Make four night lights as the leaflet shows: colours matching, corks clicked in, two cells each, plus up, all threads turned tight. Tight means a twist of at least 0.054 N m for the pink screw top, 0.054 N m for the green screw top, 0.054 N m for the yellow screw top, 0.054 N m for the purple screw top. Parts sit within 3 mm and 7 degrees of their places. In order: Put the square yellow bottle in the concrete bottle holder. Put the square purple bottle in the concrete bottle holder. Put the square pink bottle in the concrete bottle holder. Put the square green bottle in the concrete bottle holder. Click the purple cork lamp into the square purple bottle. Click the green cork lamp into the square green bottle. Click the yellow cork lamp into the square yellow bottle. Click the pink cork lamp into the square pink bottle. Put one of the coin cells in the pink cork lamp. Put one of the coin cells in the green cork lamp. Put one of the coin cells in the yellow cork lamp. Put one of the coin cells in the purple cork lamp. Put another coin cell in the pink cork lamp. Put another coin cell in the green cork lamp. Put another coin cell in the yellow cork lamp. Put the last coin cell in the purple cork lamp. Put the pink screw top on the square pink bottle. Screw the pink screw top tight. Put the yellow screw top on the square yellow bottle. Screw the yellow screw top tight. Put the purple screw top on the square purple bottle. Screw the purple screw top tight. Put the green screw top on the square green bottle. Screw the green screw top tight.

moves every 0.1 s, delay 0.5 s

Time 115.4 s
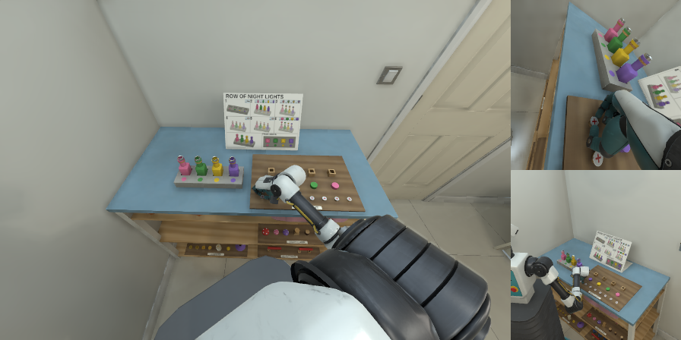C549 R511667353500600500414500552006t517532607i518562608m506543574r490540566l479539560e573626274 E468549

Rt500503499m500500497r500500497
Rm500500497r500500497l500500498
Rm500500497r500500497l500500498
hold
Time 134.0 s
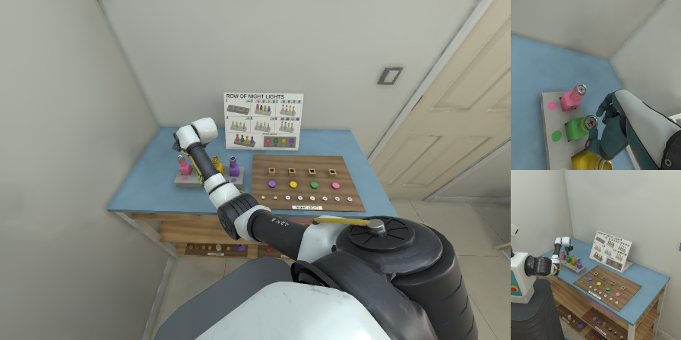C549 R439636385500600500431500572012t518527606i517566607m506544574r490539565l479539559e492606300 E468549

R551510471499506499500
R550513471499507499500
R550515472499507499500
R551515472500506500500
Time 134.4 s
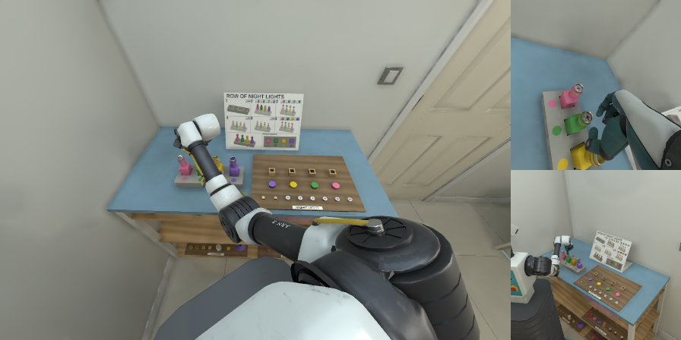C549 R445630382500600500433500574012t518527606i517566607m506544574r490540566l478539560e494609297 E468549

R552516473500506500500
R552516475499506500500
R552516478499507499500
R553516480499507499500
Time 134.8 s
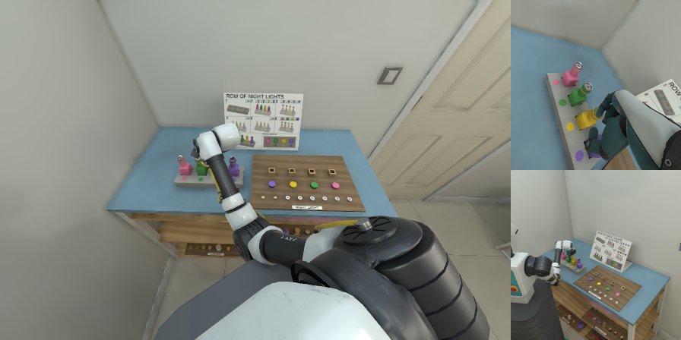C549 R463632371500600500440500580012t518527606i517566607m506544574r490540566l478539560e503621288 E468549

R553517482500508500500
R554518485500509500500
R554520488500510500500
R554520492500510500500
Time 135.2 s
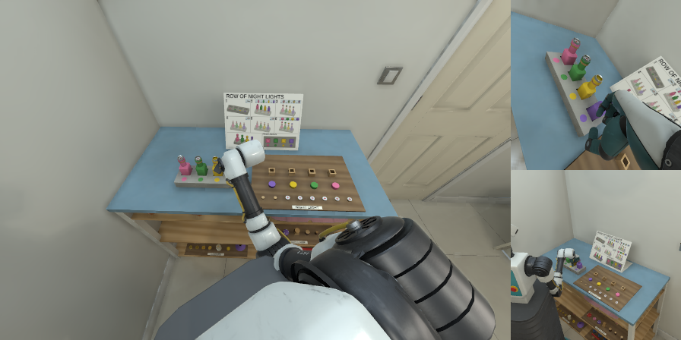C549 R483639362499600500447499585012t518527606i517566607m506544574r490540566l478539560e520631278 E468549

R554521494500509499500
R552520495500508499500
R550522496500508500500
R544522496500508500500
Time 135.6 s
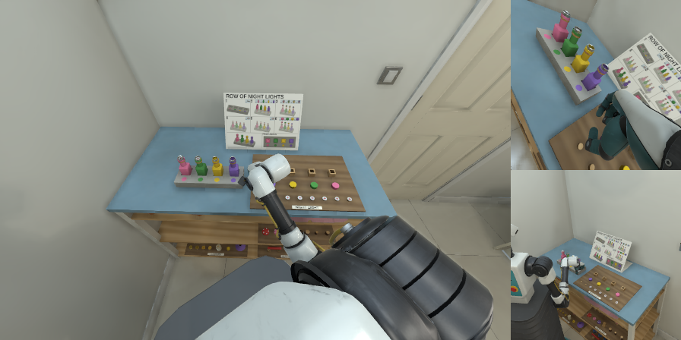C549 R505646355500600500456500590012t518527606i517566607m506544574r490540566l478539560e548634270 E468549

R529519498500506500500
R513515499500504500500
R502509500
hold
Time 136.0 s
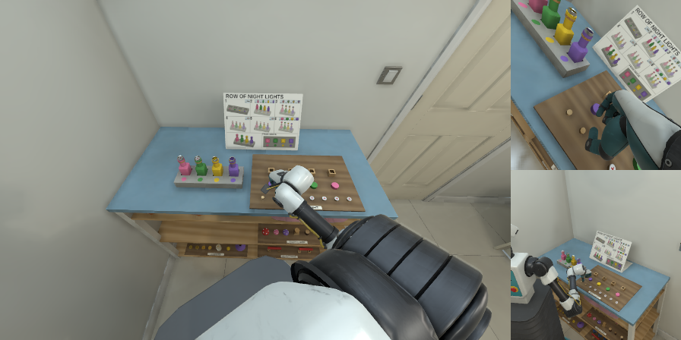C549 R526654353500600500468500595012t518527606i517566607m506544574r490540566l478539560e582622267 E468549

hold
hold
hold
hold
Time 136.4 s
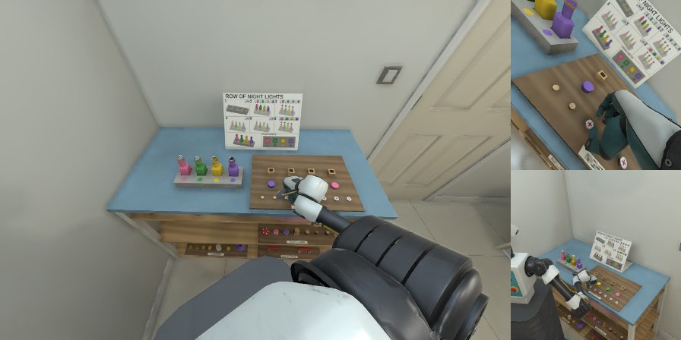C549 R538661352500600500475500597012t518527606i517566607m506544574r490540566l478539560e597609267 E468549

hold
R498499501
hold
R498499501
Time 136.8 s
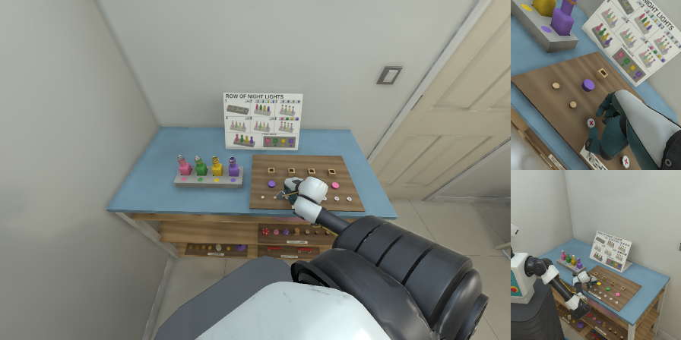C549 R539663352500600500476500597012t518527606i517566607m506544574r490540566l478539560e597609266 E468549

hold
hold
R499503500
R499507501
R499509501
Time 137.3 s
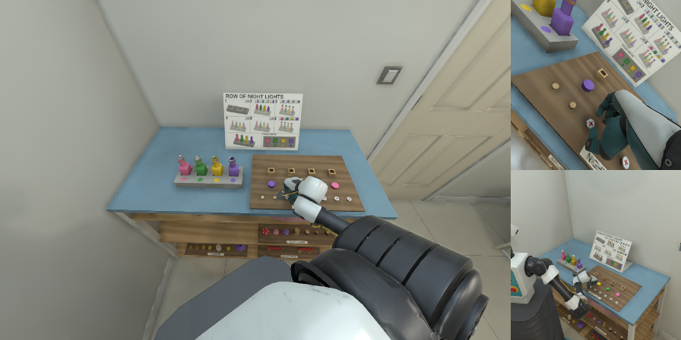C549 R538663352500600500476500597012t518527606i517566607m506544574r490540566l478539560e596610266 E468549

R498508501
R498505501
hold
hold
Rt500505500i501495500
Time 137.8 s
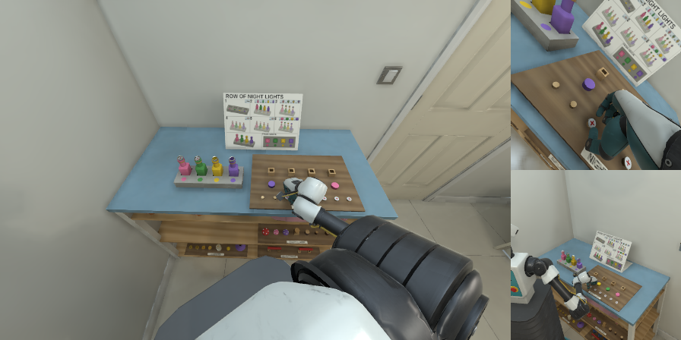C549 R539665352500600500476500597012t518527606i517566607m506544574r490540566l478539560e595611266 E468549

hold
hold
Rt500501500i500496500
Rt500499499i500498499l500500499
R499499500t500501498i500497498m500500497r500500497l501500497
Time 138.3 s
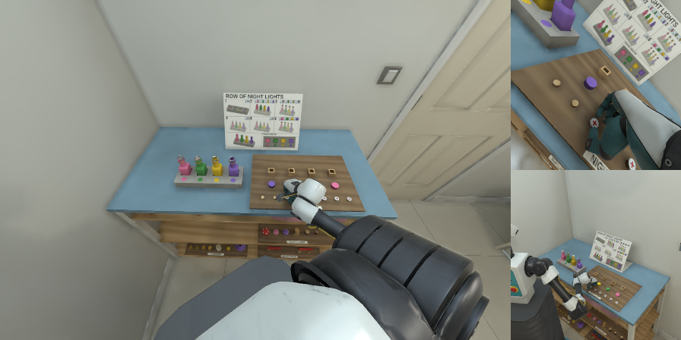C549 R538667352500600500476500597012t518527606i517566607m506544574r490540566l478539560e593613264 E468549

hold
Rt500504499i500497499m500500497r500500497l501501497
Rm500500497r500500497l501500497
Rm500500497l500500498
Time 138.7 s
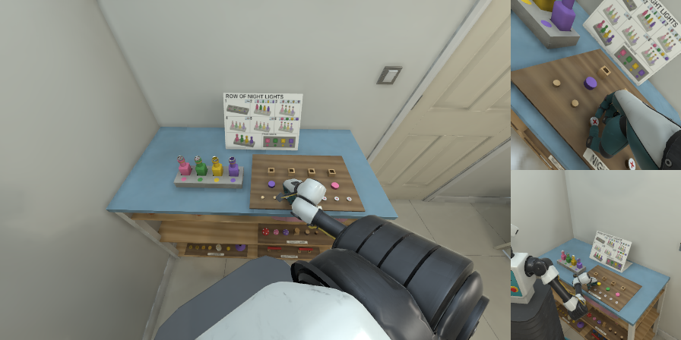C549 R538667352500600500476500597006t518531607i518562608m506544574r490540566l478539560e593613265 E468549

Ri501496499m500500497r500500497l500500498
Rm500500497l500501498
R498496500
R496489500m500500497r500501498
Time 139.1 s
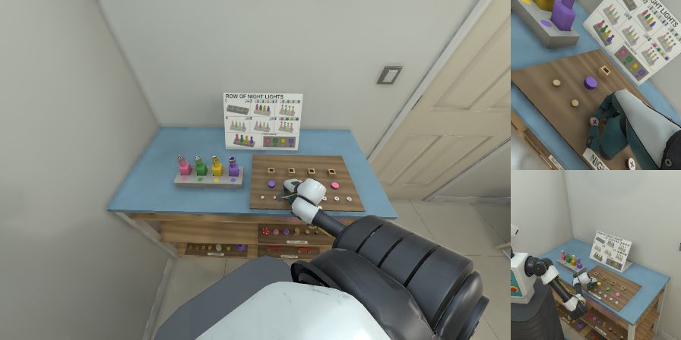C549 R538667352500600500476500597006t518531606i518561607m507544571r490540563l479539557e593613265 E468549

R487478501
R473468502500497500500l500501499
R459464503500495500500
R449465504500494499500r499501499
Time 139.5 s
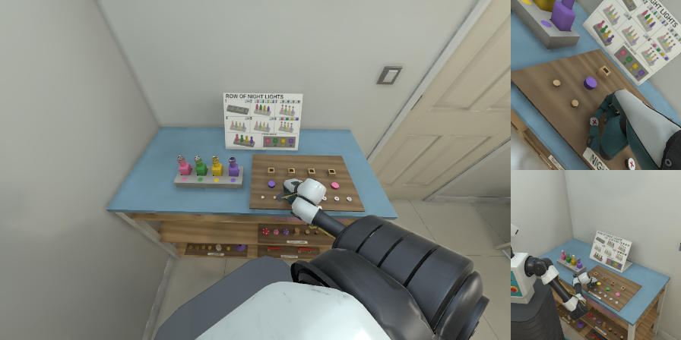C549 R538667353500600500476500597006t518531606i518561608m507544567r490540560l479539554e593613265 E468549

R445469505499495499500
R442470508499494500500
R444473513500494500500
R444474517500494500500
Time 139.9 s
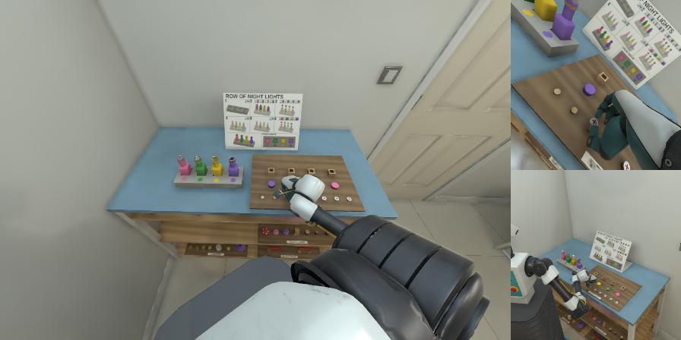C549 R534660353500600500475500597006t518532606i518561608m507544564r490541558l479540553e591614267 E468549

R445475521500495500500
R446476524500496500500
R448477527500496500500
R449477529500496500500
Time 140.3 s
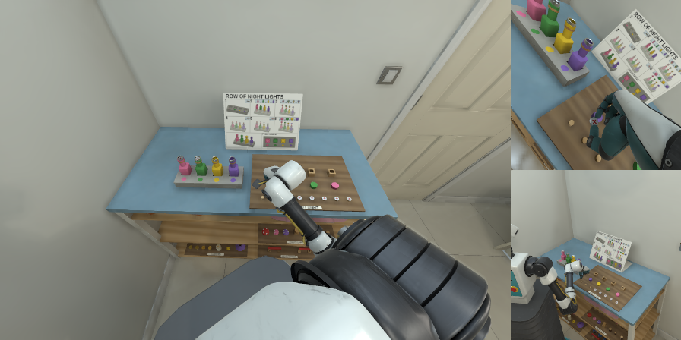C549 R517649354500600500469500595006t518532606i518561608m507544564r490542557l479541552e560631269 E468549

R450478531501496500500
R450480532501497500500
R451483531501497500500
R451488531500496500500
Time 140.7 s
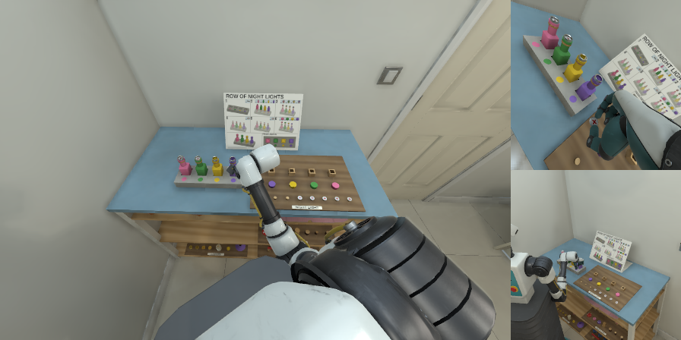C549 R493638362500600499461501592006t518532606i518561608m507544564r490542557l478541552e527632278 E468549

R462497524501496500500
R478507514501498501500
R492511505
hold
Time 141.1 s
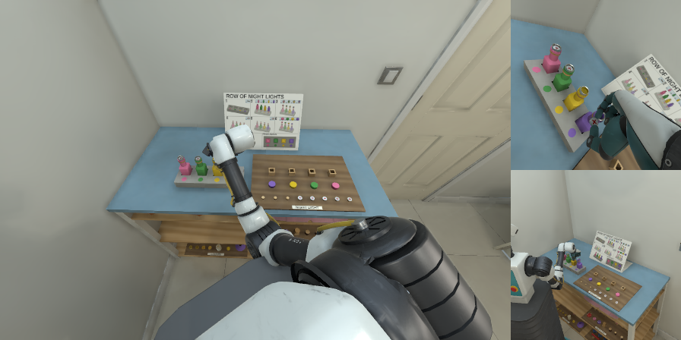C549 R474631374500600499456501590006t518532606i518561608m507544564r490542557l478541552e508622290 E468549

R500501498
hold
hold
hold
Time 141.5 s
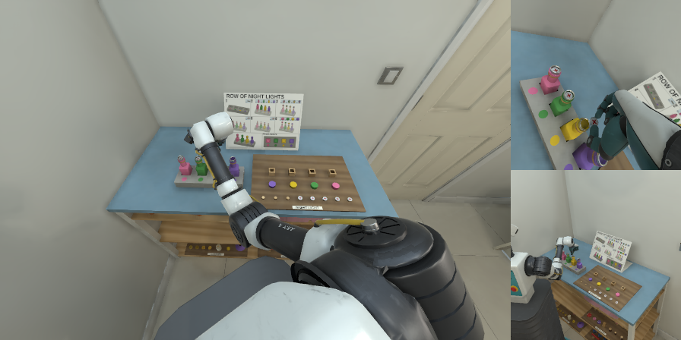C549 R459629384501600499452501588006t518532606i518561608m507544564r490542557l478541552e499613297 E468549

hold
hold
hold
R501498498
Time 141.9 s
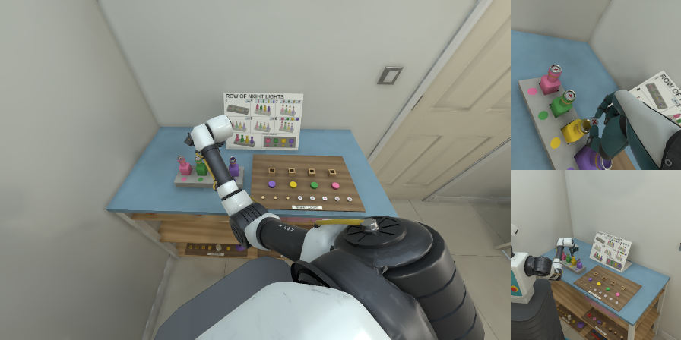C549 R458631385500600499452500588006t518532606i518561608m507544564r490542557l478541552e499613297 E468549

hold
R501498498
hold
R500498498
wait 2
R499501498
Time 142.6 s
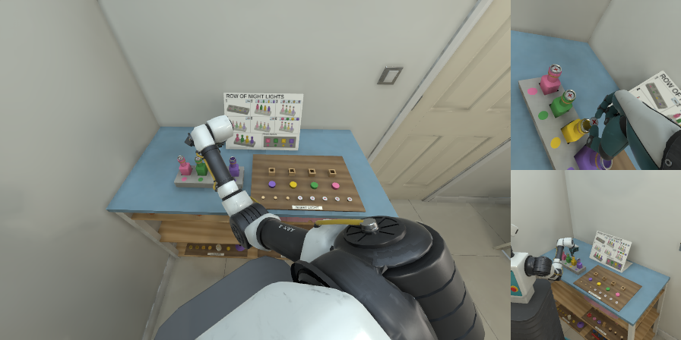C549 R458631384500600500452500588006t518532606i518561608m507544564r490542557l478541552e499614297 E468549

R499504497500499500500
R499508497
R500509497
R500508498
R500505499
hold
Rt500502499
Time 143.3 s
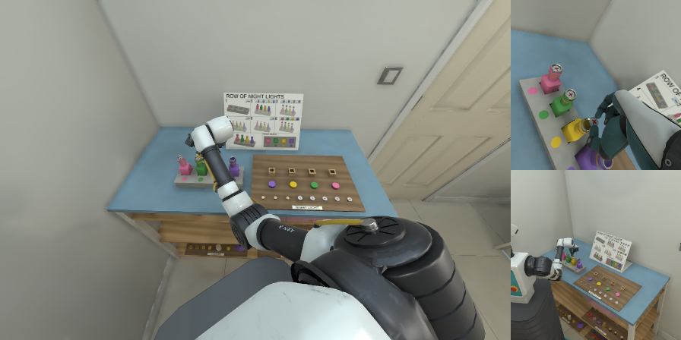C549 R458632384500600499452500588006t518532606i518561608m507544564r490542557l478541552e500614296 E468549

Rt500501500i500499499
Rt500499500i500501500
Rt500496501i500503500
Rt500495500i500505500
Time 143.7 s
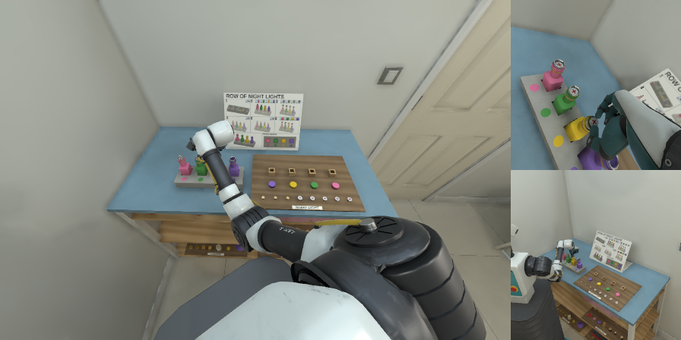C549 R458636384500600499452500588006t518532606i518561608m507544564r490542557l478541552e500615295 E468549

Rt500497500i499504500m500499504r500500502l500499502
Rm500500506
Rm500499507r500499506l500498505
Rm500500506
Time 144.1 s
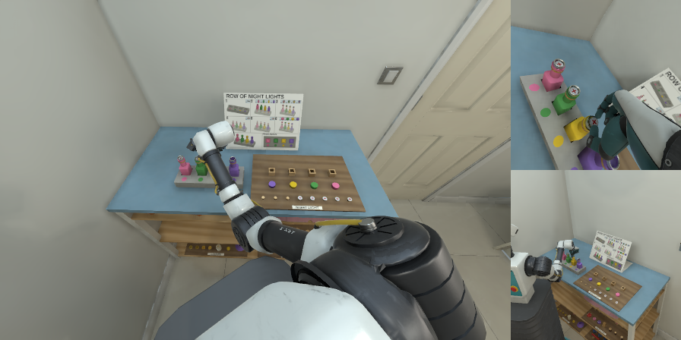C549 R458636384500600499452500588006t518531607i518561608m507544564r490542557l478541552e501615295 E468549

Rr500500504l501499504
Rr500500502
Rr500500502l501500502
hold
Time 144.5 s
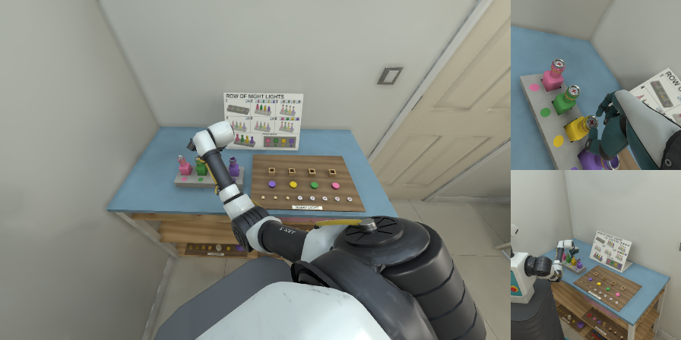C549 R458636384500600499452500588012t518527607i518566608m507543568r490542559l478540554e501615295 E468549

hold
R501491498m500500501r500499501
R504484495500501500500
R518479488501505500500
R533482478500508500500
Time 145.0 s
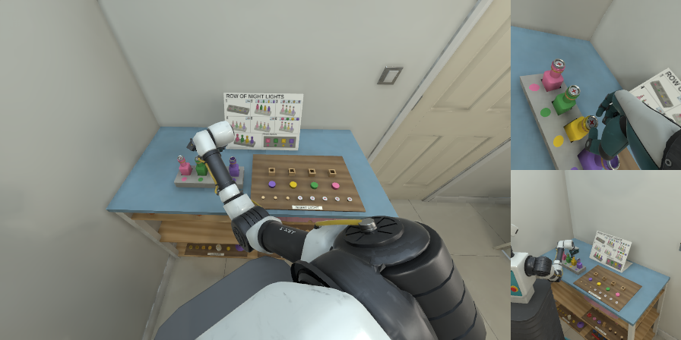C549 R458636384500600499452500588012t518527607i517566608m507543574r490541565l479539559e501615295 E468549

R546492471500510500500
R550503468500511500500
R552513467500511499500
R552516467499511499500
R552517469499510499500
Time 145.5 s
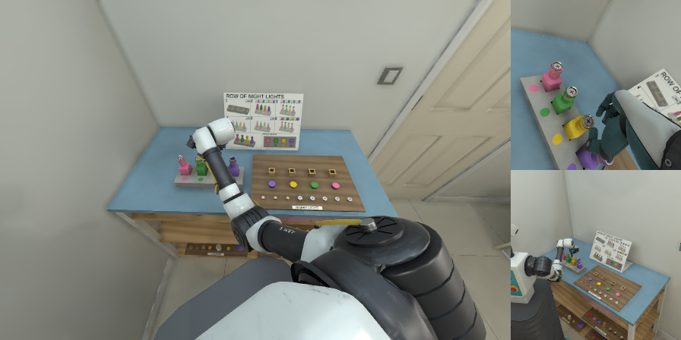C549 R461631382500600500454500589012t518527607i517566608m507543574r490540566l479539560e501616295 E468549

R553517471499511500500
R554518473500511500500
R555519475500511499500
R555519478500512499500
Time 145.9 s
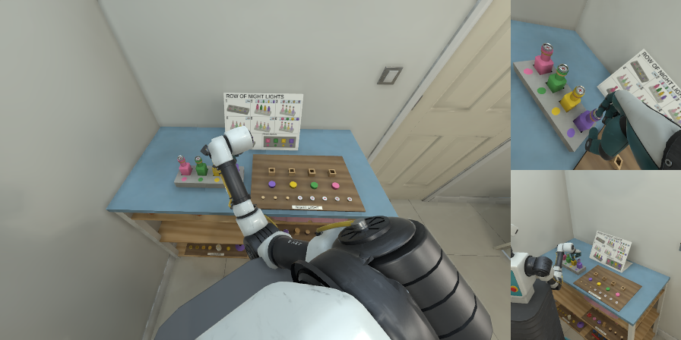C549 R479632371499600501467499594012t518527607i517566608m507543574r490540566l479539560e510625285 E468549

R555519482499514500500
R556520487499516500500
R556521491500516500500
R557522494500515499500
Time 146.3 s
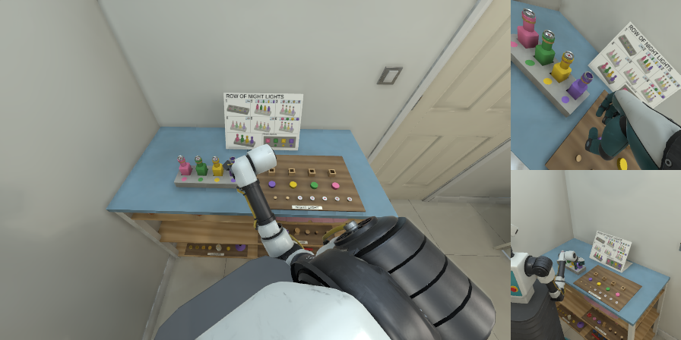C549 R498638361499600500479500598012t518527607i517566608m507543574r490540566l479539560e530633274 E468549

R556523495500513499500
R553524496500513500500
R546524497500513500500
R530520499500511500500
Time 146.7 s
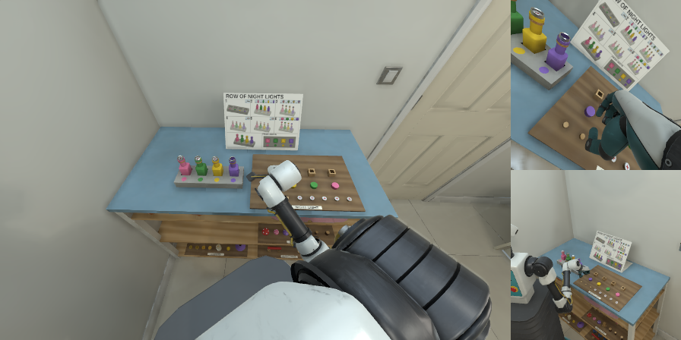C549 R522647353499600500499500600012t518527607i517566608m507543574r490540566l479539560e560632266 E468549

R513515500500507500500
R502508500
hold
hold
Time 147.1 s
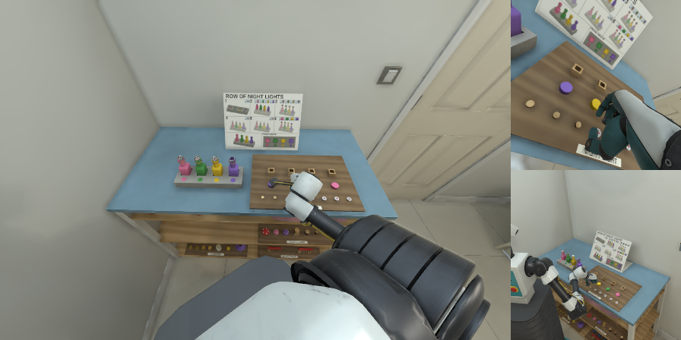C549 R544656351500600500518500598012t518527607i517566608m507543574r490540566l479539560e593614266 E468549

hold
hold
hold
hold
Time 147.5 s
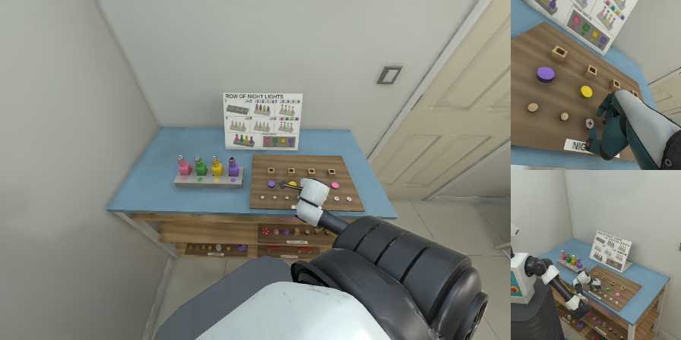C549 R552663351499600500528500596012t518527607i517566608m507543574r490540566l479539560e598608265 E468549

hold
hold
R497499501
R497500502
hold
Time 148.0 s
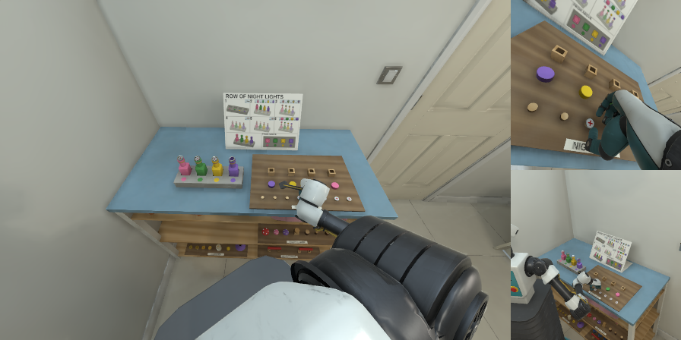C549 R553663351500600500528500596012t518527607i517566608m507543574r490540566l479539560e598608265 E468549

hold
hold
R498502500
R499506500
R499509500
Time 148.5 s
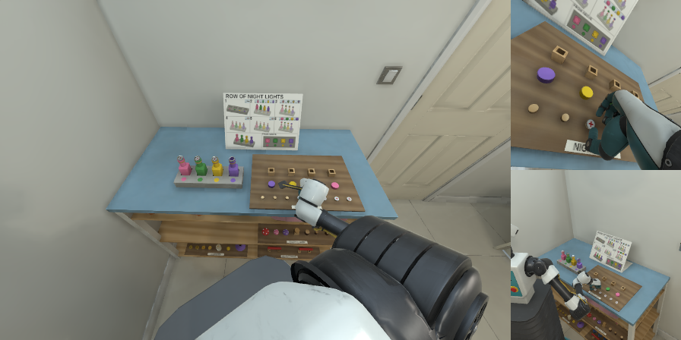C549 R552663351500600500528500596012t518527607i517566608m507543574r490540566l479539560e597609265 E468549

R499508500
R498505500
hold
hold
Rt500505500i501495500
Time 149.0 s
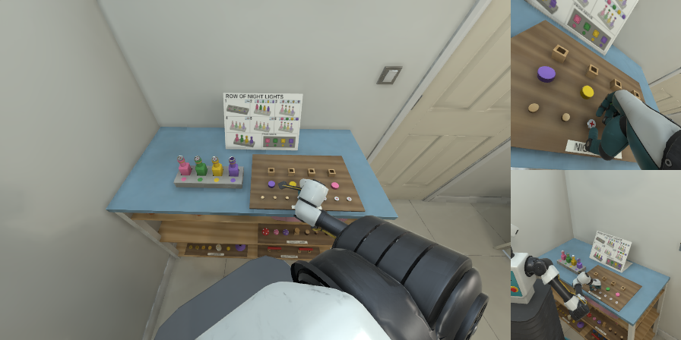C549 R552665351499600500528500596012t518527607i517566608m507543574r490540566l479539560e596611264 E468549

R499499500
Ri501495500
Rt500502500i500496500
Rt500499499i500498499m500500499r500500499
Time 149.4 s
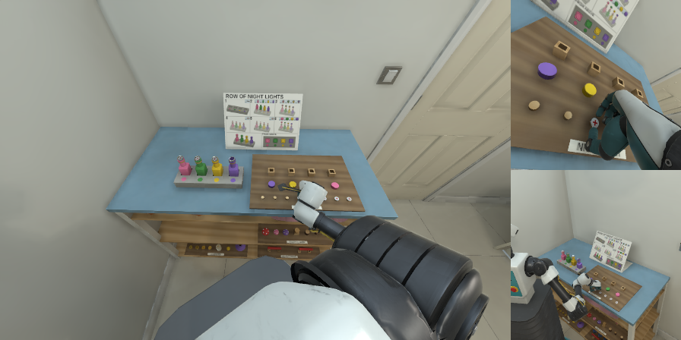C549 R552667351500600500528500596012t518527607i517566608m507543574r490540566l479539560e594613263 E468549

Rt500501498i500496498m500500497r500500497l500500498
Rt500502498l501500497
Rt501504498i501496498m500500497r500500497
Rm500500497r500500497l501501497
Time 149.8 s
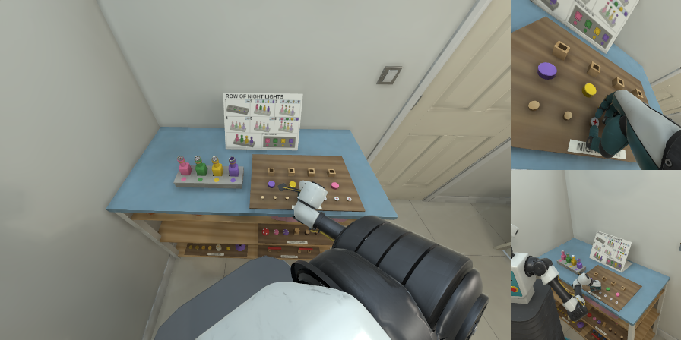C549 R552667351500600500528500596006t518531607i518562608m507543574r490540566l479539560e594613263 E468549

Rt500503498m500500497r500500497
Rm500500497r500500497l500500498
Rm500500497r500501497l500500498
R498496501
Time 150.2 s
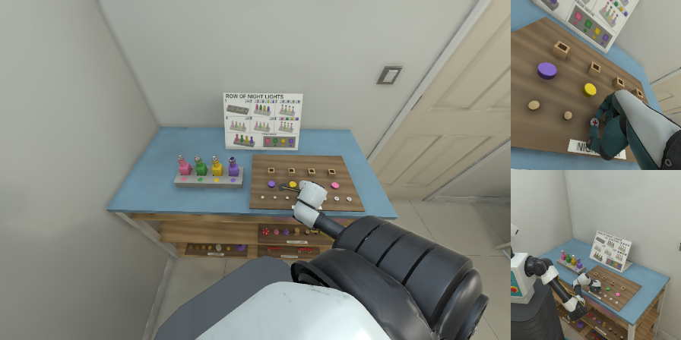C549 R552667351500600500528500596006t518531606i518561608m507543572r490540564l479539557e594613263 E468549

R495491502m500501498l500501499
R486484506
R473478511m500501498r500501499l500501499
R462474516
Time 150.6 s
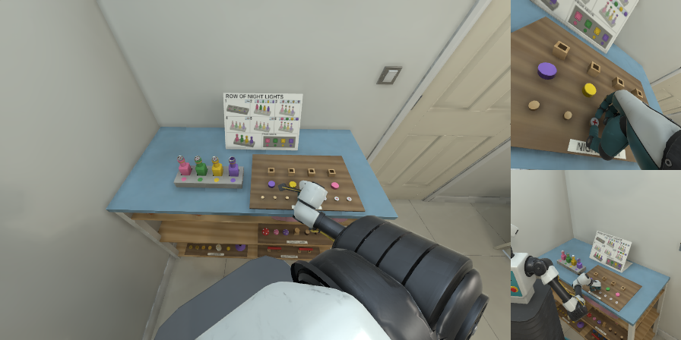C549 R552667351500600500528500596006t518531606i518561608m507543568r490540560l479539555e594613263 E468549

R454474519
R451474520500500499500
R450475521
R450476521
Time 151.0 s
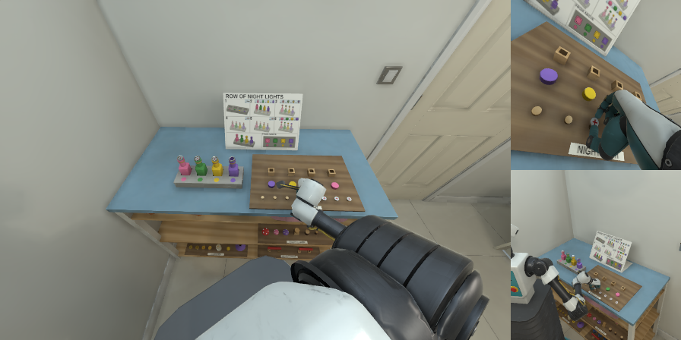C549 R549663353499600500528500596006t518531607i518561608m507544566r490541558l479540553e593613264 E468549

R451476520
R450476520
R451475520
R451475520
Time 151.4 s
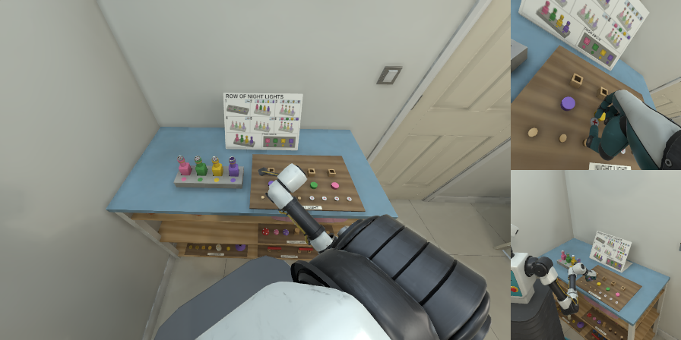C549 R532653360500600500528500596006t518531606i518561608m507544564r490541558l478541552e568629269 E468549

R451475520
R451476520
R451476520
R453478519
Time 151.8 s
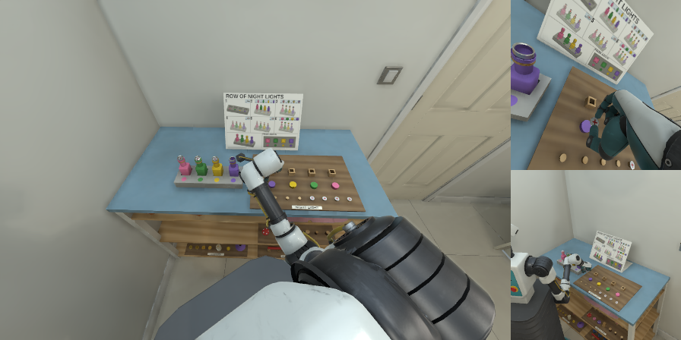C549 R514645368500600500528500596006t518531606i518561608m507544564r490541558l478541552e538633277 E468549

R455480518
R463487514
R477497507
R490504502
